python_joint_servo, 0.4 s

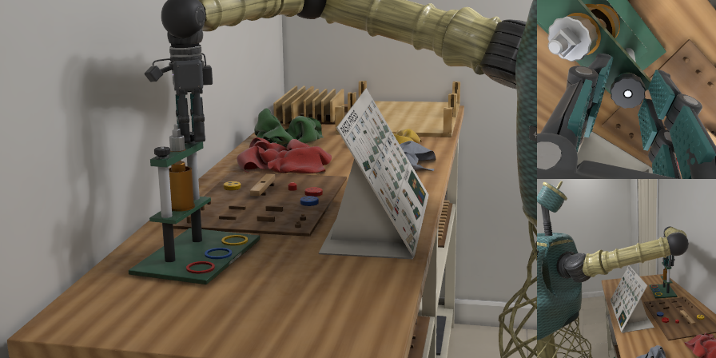R joints 118 60 66 98 -76 -89 51, 748 -411 250, 0 1 -100, -28 -96 0, 38. Torso joints 675. Base. Camera 1359 1244 643, -41 -87 -27, -90 44 -4
arm.servo_j([2.059, 1.045, 1.146, 1.702, -1.329, -1.545, 0.886])
arm.gripper.move(0.038)
torso.move(0.675)
base.move(0.000, 0.000, 0.000)

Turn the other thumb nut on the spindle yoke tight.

arm.servo_j([2.023, 1.051, 1.194, 1.701, -1.347, -1.565, 0.082])
